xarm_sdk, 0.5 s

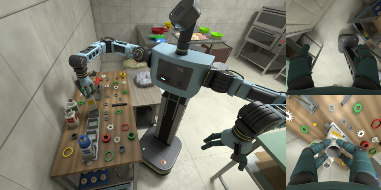R 393 -427 1066, 0 0 -100, 0 100 0, 12, tips 19 -13 130, 19 14 130, -19 17 131, -19 -17 130. L 362 340 1140, 0 0 -100, 0 -100 0, 112, tips 19 66 131, 19 -66 131, -19 -66 131, -19 66 131. Base. Camera 733 192 1628, -64 -39 -66, -56 83 5
right.set_servo_cartesian([392.8, -426.8, 1066.5, 179.8, 0.1, 179.7])
right.set_gripper_position(88)
right.move_thumb(18.9, -13.3, 130.3)
right.move_index(18.6, 14.5, 129.9)
right.move_middle(-18.6, 17.2, 130.5)
right.move_ring(-18.6, -16.6, 130.3)
left.set_servo_cartesian([361.8, 340.1, 1140.0, -179.9, 0.1, 0.0])
left.set_gripper_position(850)
left.move_thumb(18.6, 66.1, 131.0)
left.move_index(18.6, -66.1, 131.0)
left.move_middle(-18.6, -66.1, 131.0)
left.move_ring(-18.6, 66.1, 131.0)
base.move(0.0, 0.0, 0.0)

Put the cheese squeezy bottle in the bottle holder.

right.set_servo_cartesian([390.4, -428.5, 1053.7, 179.8, 0.0, 162.3])
right.set_gripper_position(0)
right.move_thumb(17.3, -1.9, 126.0)
right.move_index(20.6, -4.5, 120.9)
right.move_middle(-16.6, -6.8, 118.6)
right.move_ring(-16.6, 6.5, 119.3)
left.set_servo_cartesian([361.8, 340.1, 1140.0, -180.0, 0.1, 0.0])
base.move(0.1, 0.0, 0.0)
